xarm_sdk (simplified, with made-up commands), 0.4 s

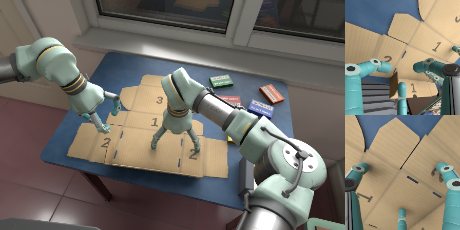R 542 -206 15, 0 0 -100, -100 -4 0, 142, tips 0 -78 146, 69 40 146, -70 39 146. L 532 6 81, -3 -33 -95, 82 -55 16, 45, tips 0 31 133, 27 -16 133, -25 -16 133. Base. Camera 194 -214 620, 58 4 -81, 10 -99 2
right.set_servo_cartesian([542.3, -205.6, 14.8, -179.7, -0.2, -87.5])
right.set_gripper_position(850)
right.move_thumb(0.0, -78.4, 146.3)
right.move_index(69.0, 40.3, 146.4)
right.move_middle(-69.7, 39.3, 145.7)
left.set_servo_cartesian([532.1, 6.5, 81.0, 170.4, 16.5, 53.6])
left.set_gripper_position(271)
left.move_thumb(0.0, 30.7, 132.9)
left.move_index(27.3, -15.9, 132.9)
left.move_middle(-25.1, -15.7, 132.6)
base.move(0.0, 0.0, 0.0)

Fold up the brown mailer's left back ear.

right.set_servo_cartesian([539.7, -207.0, 2.3, -179.5, -0.5, -87.3])
right.set_gripper_position(833)
right.move_thumb(0.0, -77.4, 147.3)
right.move_index(67.8, 39.0, 147.2)
right.move_middle(-67.7, 38.7, 146.7)
left.set_servo_cartesian([603.9, 27.1, 35.3, 173.0, 12.5, 57.7])
left.set_gripper_position(278)
left.move_thumb(0.0, 31.2, 133.5)
left.move_index(26.6, -15.6, 133.0)
left.move_middle(-26.4, -16.0, 133.0)
base.move(-0.1, 0.0, 0.0)
